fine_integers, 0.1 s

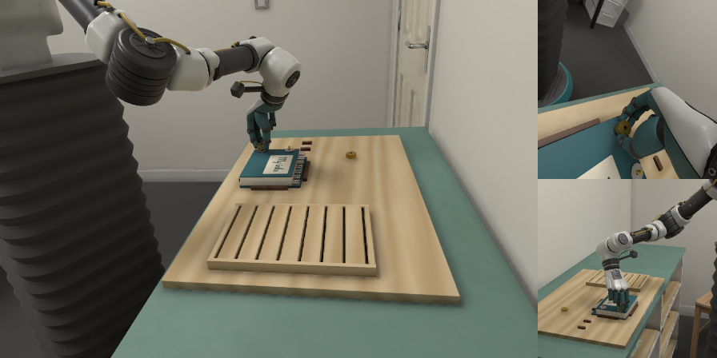R 348 -377 65, 0 -1 -100, 35 94 -1, 18, tips 14 29 124, 24 62 125, 6 61 125, -10 40 63, -21 39 57. Base. Camera -333 -1018 404, 67 61 -43, 64 -76 -9
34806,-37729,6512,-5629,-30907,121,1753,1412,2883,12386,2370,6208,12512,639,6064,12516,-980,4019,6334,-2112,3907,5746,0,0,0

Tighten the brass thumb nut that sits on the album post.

34708,-37754,6568,-11576,-29279,80,253,1647,4168,12042,2277,5550,12345,615,5341,12186,-980,4019,6034,-2012,4007,5446,8,-6,2
